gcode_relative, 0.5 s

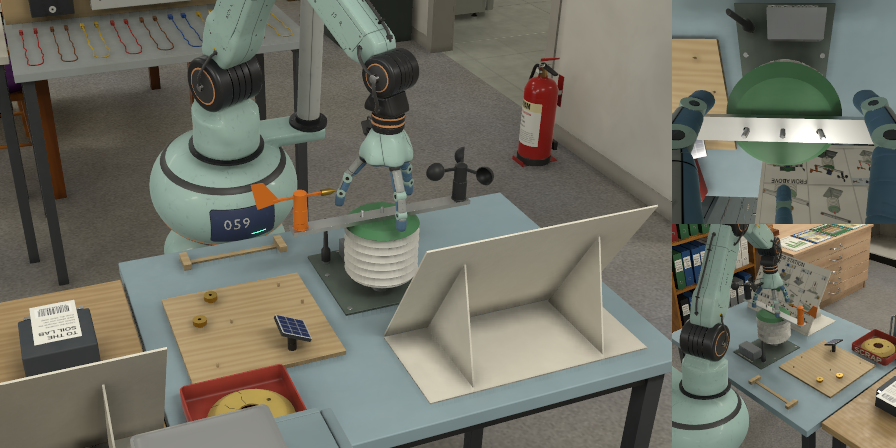R 410 171 189, -1 -3 -100, 51 86 -3, 142, tips 0 -80 147, 70 40 147, -69 40 147. Base. Camera 1753 -447 979, -81 32 -49, 37 93 0

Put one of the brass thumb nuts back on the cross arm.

G91 G1 X-0.2 Y-0.5 Z7.8 A0.0 B0.0 C0.0 S123.7
M100 (thumb) 0.0 12.1 0.0
M100 (index) -9.9 -4.4 0.0
M100 (middle) 9.9 -5.2 -0.1
